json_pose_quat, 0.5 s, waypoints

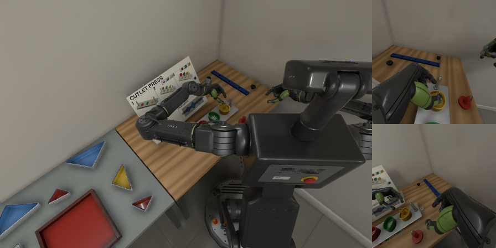R 392 -49 167, 2 78 -63, 100 -2 1, 22, tips 15 20 124, 16 71 125, 6 43 73, -10 40 65, -21 39 59. L 434 173 112, -25 -67 -70, -94 35 0, 19, tips 16 -23 124, 16 -68 126, 7 -44 65, -10 -42 58, -22 -41 53. Base. Camera -287 291 886, 58 8 -81, 6 -100 -6
{"right": {"position": [0.392, -0.049, 0.167], "rotation": [0.299, -0.643, -0.635, -0.308], "gripper": 0.022, "thumb": [0.015, 0.020, 0.124], "index": [0.016, 0.071, 0.125], "middle": [0.006, 0.043, 0.073], "ring": [-0.010, 0.040, 0.065], "little": [-0.021, 0.039, 0.059]}, "left": {"position": [0.434, 0.173, 0.112], "rotation": [0.319, 0.525, -0.757, 0.223], "gripper": 0.019, "thumb": [0.016, -0.023, 0.124], "index": [0.016, -0.068, 0.126], "middle": [0.007, -0.044, 0.065], "ring": [-0.010, -0.042, 0.058], "little": [-0.022, -0.041, 0.053]}, "base": [0.000, 0.000, 0.000]}

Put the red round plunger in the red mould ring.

{"right": {"position": [0.354, 0.012, 0.098], "rotation": [0.312, -0.613, -0.664, -0.293], "gripper": 0.018, "thumb": [0.015, 0.023, 0.124], "index": [0.015, 0.070, 0.126], "middle": [0.006, 0.043, 0.074], "little": [-0.021, 0.040, 0.060]}, "left": {"position": [0.476, 0.213, 0.227], "rotation": [0.302, 0.609, -0.680, 0.273], "gripper": 0.017, "thumb": [0.016, -0.025, 0.124], "index": [0.016, -0.070, 0.126], "middle": [0.007, -0.044, 0.074], "ring": [-0.010, -0.040, 0.066], "little": [-0.022, -0.040, 0.059]}}
